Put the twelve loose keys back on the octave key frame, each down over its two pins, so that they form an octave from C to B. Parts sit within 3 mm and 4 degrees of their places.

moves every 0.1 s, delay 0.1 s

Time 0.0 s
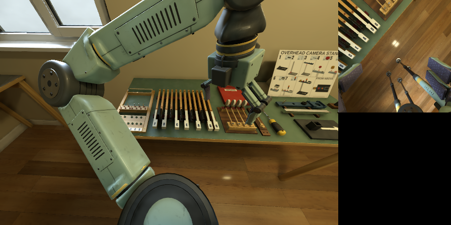C547 R540555306526597497560482422120e444538306

hold
R499500502501499500500
R498501506502498500500
R496502512503495499500
R494503519505492499500
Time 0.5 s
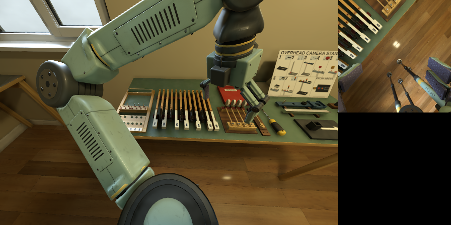C547 R539555309526596501563484424120e442538305

R492504525507489499500
R491506532509487498500
R489506535510486498500
R489506535511485498500
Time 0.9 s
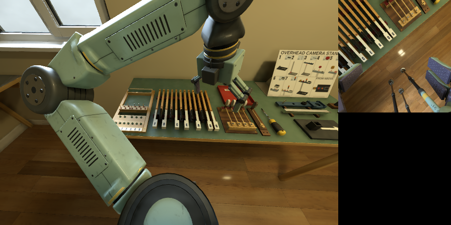C547 R535558322527595518576490436120e437538300

R489506534511485499500
R489506535510485499500
R488505535510485498500e494507498
R488505535511485498500e496514506
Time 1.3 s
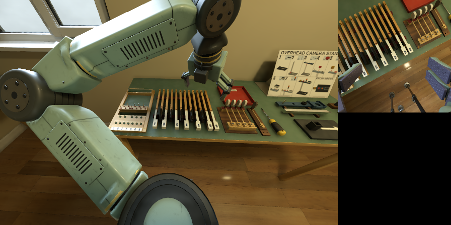C547 R530560337522590537589497454120e434539297

R489506535511486498500e497509503
R489506536511485498500e497501497
R488505535511485498500e499499497
R488505534511485499500e501507506
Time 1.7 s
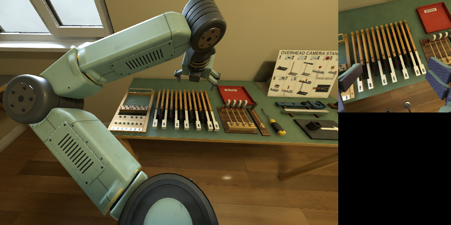C547 R525563353514582555597500475120e433541297

R490505531510487499500e503511511
R492505527508489498500
R494503520506491499500
R496502513504494500500
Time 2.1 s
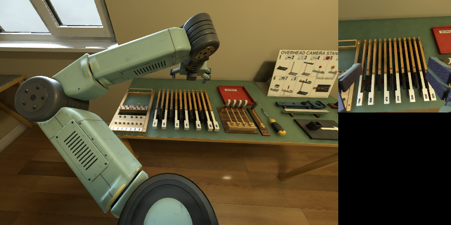C547 R521565365505575566600500492120e434543300

R498501507503497500500
hold
hold
R500500500500500500460
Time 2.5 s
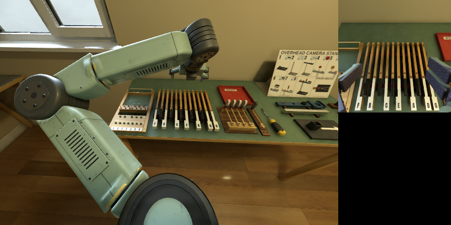C547 R520565366504573568600500495120e434543300

R499503502500500500460
R498507505500500500460
R496514510501500500460
R493521514502500500460
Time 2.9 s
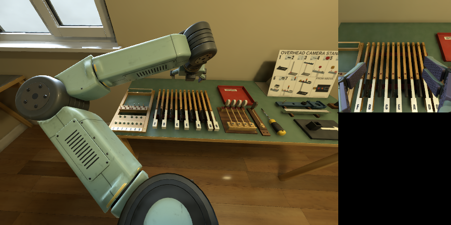C547 R519568369503573569600500495101e433545300

R491527517502500500460
R490531519502500500460
R491533518502500499460
R492534517502500499460
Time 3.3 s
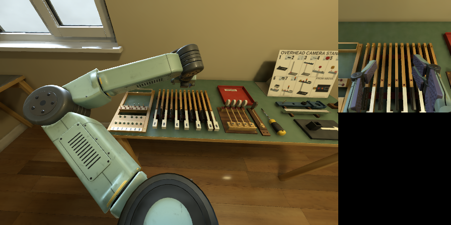C547 R515581377504571571600500495064e430553300

R492536515501500500460
R493536513501500500461
R495536510
R496538508501500500500
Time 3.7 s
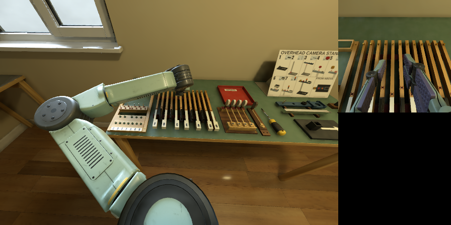C547 R512598383504570572600500495028e428562301

R497534506
R498529503
R499519501
R500512500
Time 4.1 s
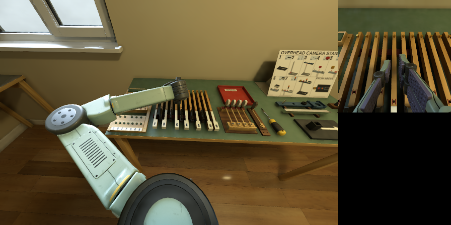C547 R512610385504569572600500495016e427570302

R500506500
hold
hold
R500502499
R499506499
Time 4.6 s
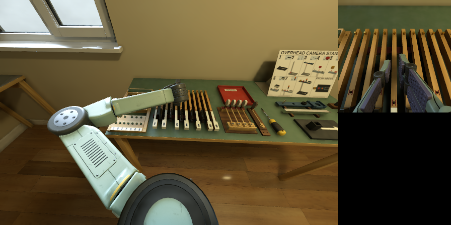C547 R512612385504569572600500495016e427571302

R499510499
R500513500
R500514500
R500513500
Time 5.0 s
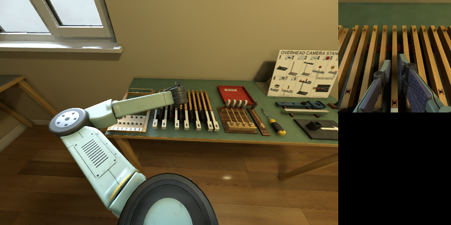C547 R511616384504569572600500495016e427574302

R500508500
R500504500
hold
hold
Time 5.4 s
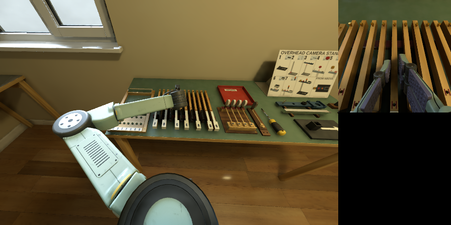C547 R511620384504569572600500495016e427575302

R500500500500500500491
hold
hold
hold
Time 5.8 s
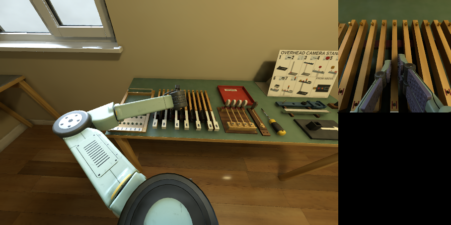C547 R511620384504569572600500495012e427575302

hold
hold
R500499500
R500494500
R500488500
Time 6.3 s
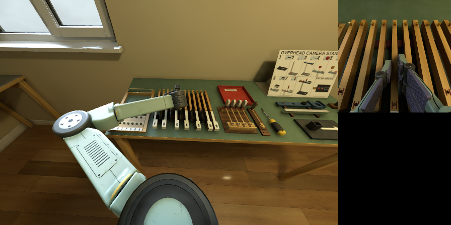C547 R511619384504569572600500495012e427575302

R500480500
R498473500
R490470500
R479469501
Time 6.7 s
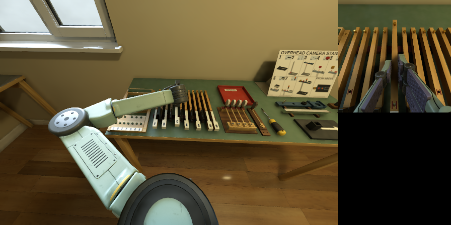C547 R511609384504569572600500495012e426569300

R464476502e483488471
R453483503
R447490503
R446496503
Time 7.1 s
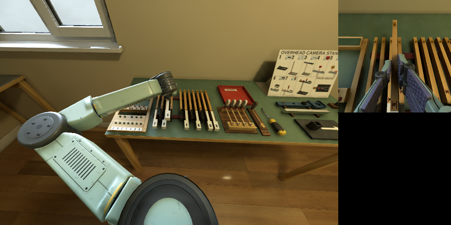C547 R493600385504569572600500495012e418567285

R445499503
R444500503
R445500502
R446500502
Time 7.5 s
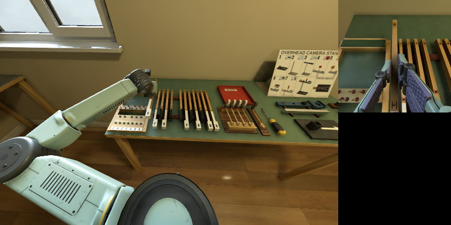C547 R469599387504569572600500495012e412571270

R445500503
R445501503
R446503502500499501500
R447506502
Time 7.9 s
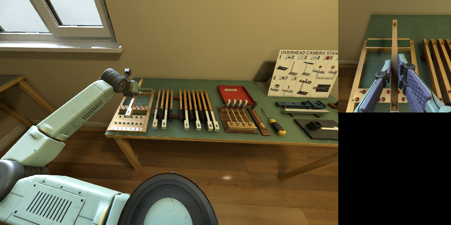C547 R445599388504569572600500495012e409575261

R455510502
R465513502
R479513501
R492510500
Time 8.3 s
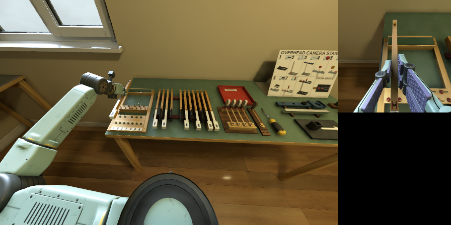C547 R428604389503569572600500495012e409580257

R497507500
R500504500
R500502500
hold
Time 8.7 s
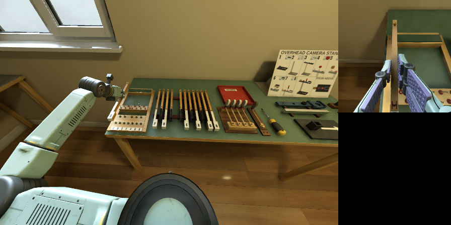C547 R426607389503569572600501495012e409581257

R500501500
hold
hold
R500499500500501500500
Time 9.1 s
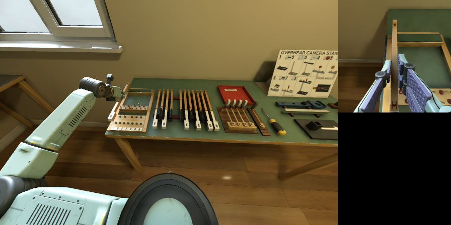C547 R426607389503569572600501495012e409581257

hold
hold
R500501500
R501503499
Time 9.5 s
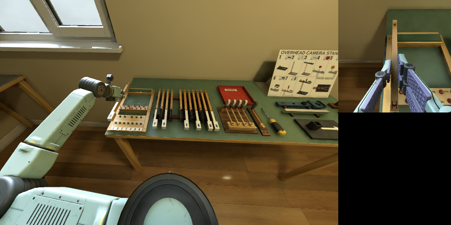C547 R426607389504569572600501494012e409581257

R501504499
R501505500
R500505500
R500505500
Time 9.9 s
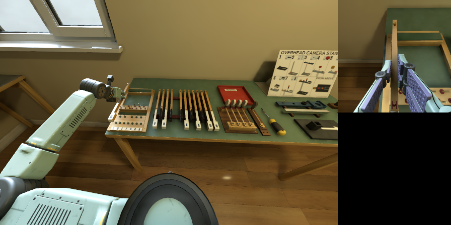C547 R427609389504569572600500494012e409582257

R500505500
R500505500
R500505500
R500505500
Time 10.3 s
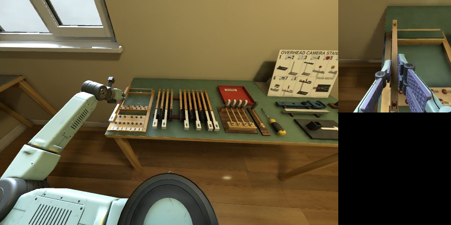C547 R427611389504569572600501495012e409583257

R500505500
R500505500
R500505500
R500505500
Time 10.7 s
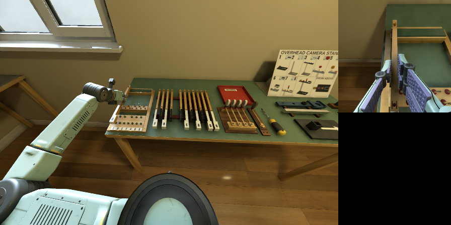C547 R427614389504569572600500494012e409585256

R500505500
R500503500
R500501500
hold
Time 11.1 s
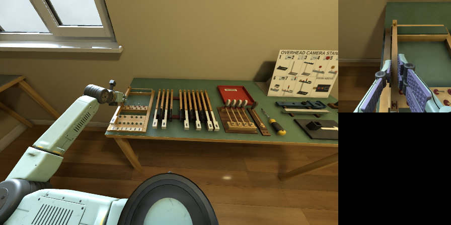C547 R427615389504569572600501495012e409585256

hold
R500500500500500500510
R500500500500500500504
hold
hold
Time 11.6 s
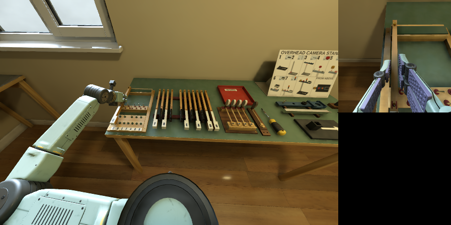C547 R427615389504569572600501494016e409585256

R500497500
R501493500
R501485500
R500477500
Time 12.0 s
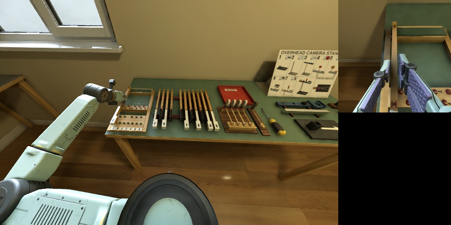C547 R427612389504569572600501494016e409584257

R508473499
R523474499e500480505
R537480499e501480508
R547486498
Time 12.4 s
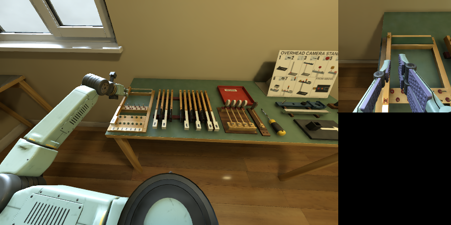C547 R436602388503569572600501495016e409576259

R552493498
R554497498
R554499497
R554500497
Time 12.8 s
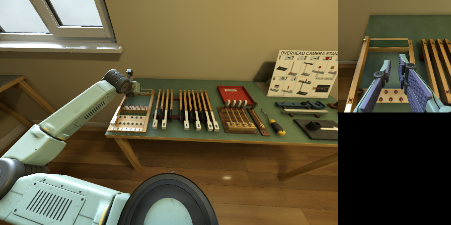C547 R459600387503569572600501495016e411572267

R554500498
R554500498
R554500497
R553500497501500499500
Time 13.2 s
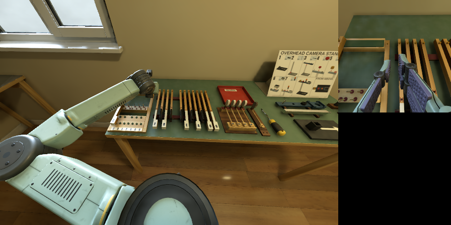C547 R483600386503569572600501495016e415568280

R553500498
R553501498e522489538
R554501497
R553500497
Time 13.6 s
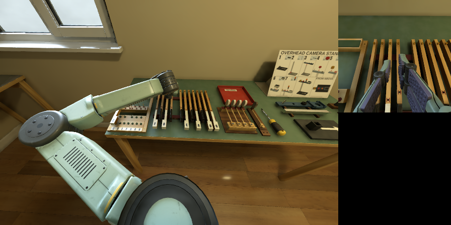C547 R507600385504568573600500495016e425564297

R553499498
R553500498
R554501497
R552501497
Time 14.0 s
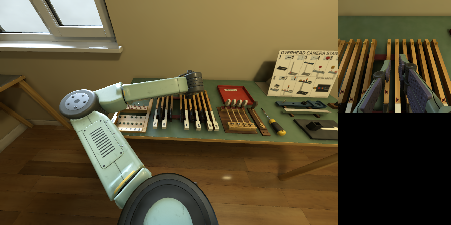C547 R530599383504569573600500495016e441561314

R553505497
R551512498
R543518498
R532523498
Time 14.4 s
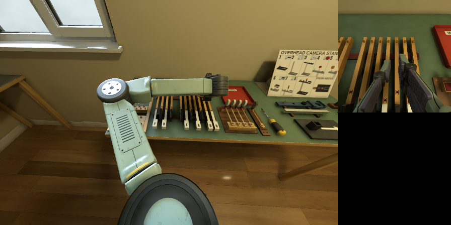C547 R552604382503569573600500495016e460561327

R518522499
R508517499
R502510500
hold
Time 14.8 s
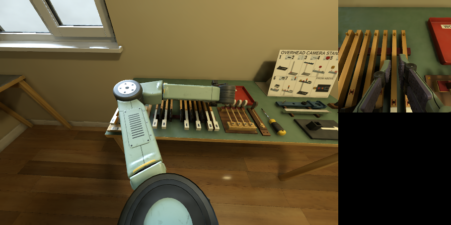C547 R557612382504568573600500495016e465565329

hold
hold
hold
R499502499
R499506499e500500500
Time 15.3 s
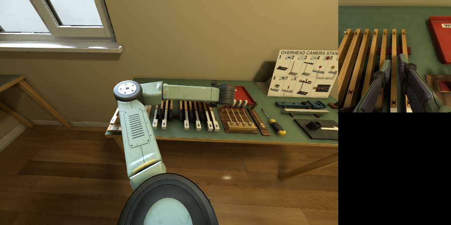C547 R556612382504568573600500495016e464565329

R500510500e499500500
R500512500e501505501
R500513500e500507501
R500512500
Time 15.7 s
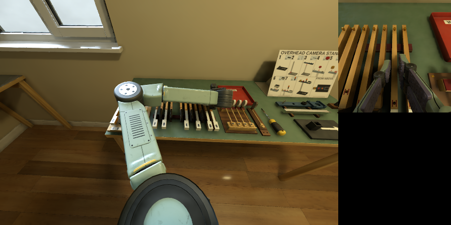C547 R556617382504568573600500495016e464567330

R500509500
R500504500
hold
hold
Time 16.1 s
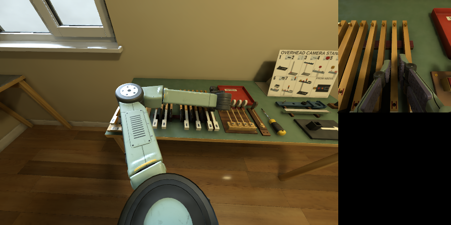C547 R556619382504568573600500495016e464568330

R500500500500500500491
hold
hold
hold
hold
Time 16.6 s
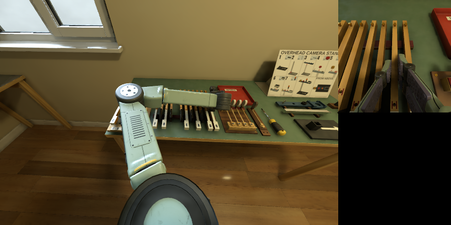C547 R556619382504568573600500495012e464568330

hold
R500497500
R500493500
R500485500
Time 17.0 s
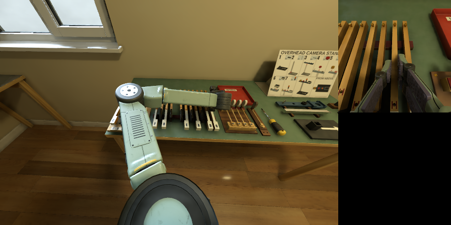C547 R556618382504568573600500495012e464567330

R500477500
R496472500
R490469500
R478470501
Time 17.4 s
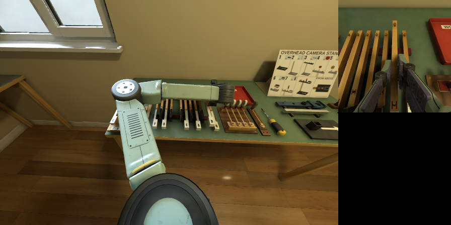C547 R554606382504568573600500495012e462562328

R463475502
R454483503
R450490503
R448496502
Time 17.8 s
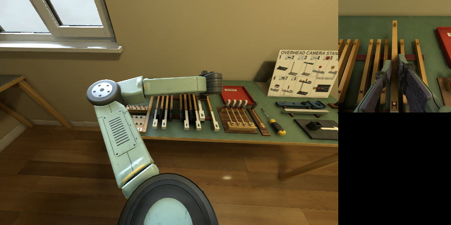C547 R536598383504568573600500494012e445560318

R446499502
R447500503e462505463
R448500503e466504462
R447500502
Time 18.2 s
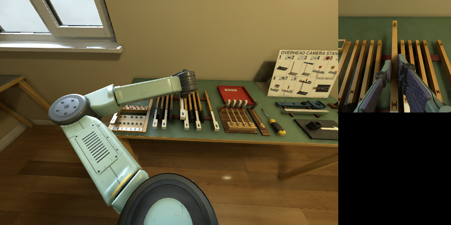C547 R513598384504568573600500495012e428562301

R447500502
R449500503
R448500503
R448500503
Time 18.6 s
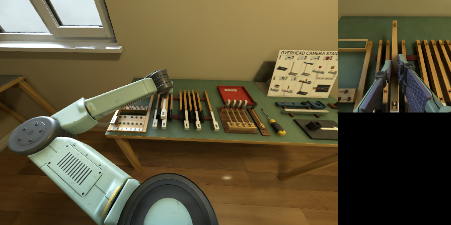C547 R489598385504568573600500495012e417567284

R449500502500499500500
R448500502
R447500502
R448500502
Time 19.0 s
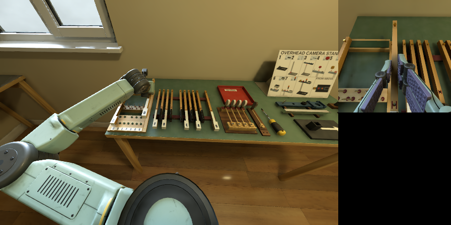C547 R466598386504568573600500495012e411572270

R448501503e494505475
R449503503
R450507502
R455512501
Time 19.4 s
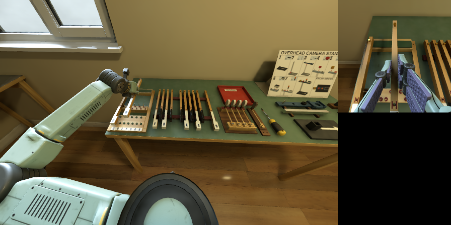C547 R443600388504568573600500495012e409575260

R466517501
R479517501
R491514501
R498509500
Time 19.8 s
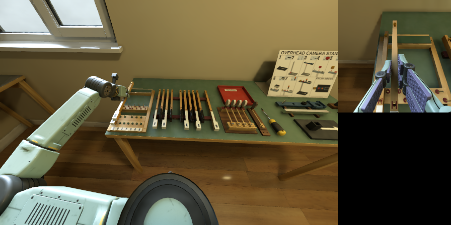C547 R433607388504568573600500495012e409580257

R500504500
hold
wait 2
R500502500
R500504501
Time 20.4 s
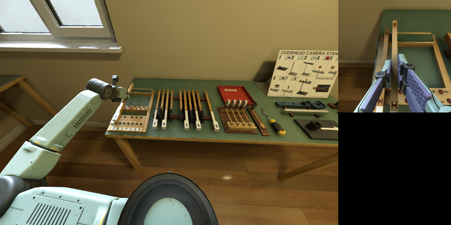C547 R433608388503568573600500495012e409581257

R500505501
R500505500
R500505500
R500505500
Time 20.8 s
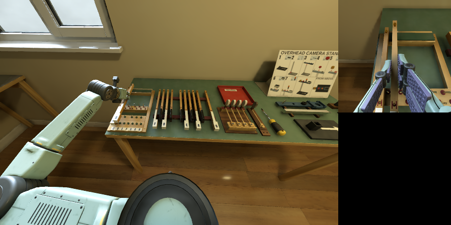C547 R433610388504568573600500495012e409582257

R500505500
R500505500
R500505500
R500505499
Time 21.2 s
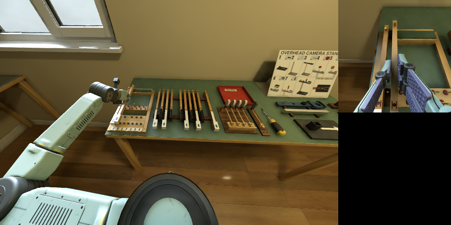C547 R433612389504568573600500495012e409583257

R500504499
R500504500
R500505500
R500505500
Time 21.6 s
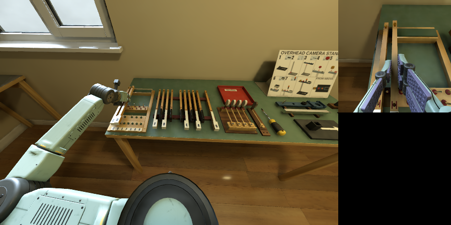C547 R433614388504568573600500495012e409585257

R500503500
hold
hold
R501500500500500500510
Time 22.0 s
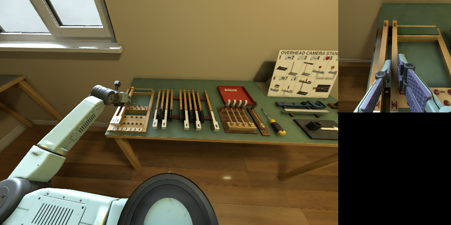C547 R433616388503568573600500495012e409585257

R501500500500500500503
R501499500
R500495500
R500490500
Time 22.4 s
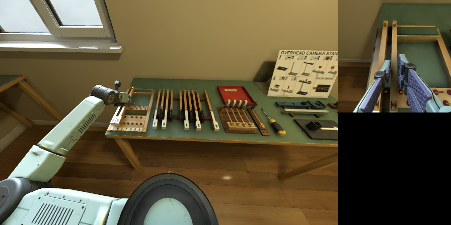C547 R433615388504568573600500495015e409585257

R500483500
R502476500500500500503
R514474499
R529477499
